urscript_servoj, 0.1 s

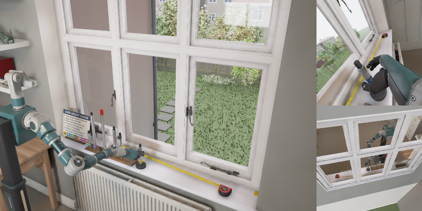R joints -5 49 -1 86 -17 -40 147, 556 -558 134, 88 -2 -48, 0 -100 2, 45, tips 15 17 124, 24 77 125, 6 77 125, -10 40 66, -21 40 58. Torso joints 810. Base. Camera -851 -1554 1233, 79 47 -39, 51 -86 -1
servoj([-0.0824, 0.8505, -0.0151, 1.5089, -0.2975, -0.7001, 2.5648])
rq_move(134)
set_thumb([0.015, 0.017, 0.124])
set_index([0.024, 0.077, 0.125])
set_middle([0.006, 0.077, 0.125])
set_ring([-0.010, 0.040, 0.066])
set_little([-0.021, 0.040, 0.058])
set_torso([0.810])
set_base([0.000, 0.000, 0.0000])

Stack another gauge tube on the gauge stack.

servoj([-0.2157, 0.8797, 0.0703, 1.6271, -0.2738, -0.7354, 2.5748])
set_ring([-0.010, 0.040, 0.065])
set_little([-0.022, 0.040, 0.059])
set_base([0.000, 0.000, -0.0001])
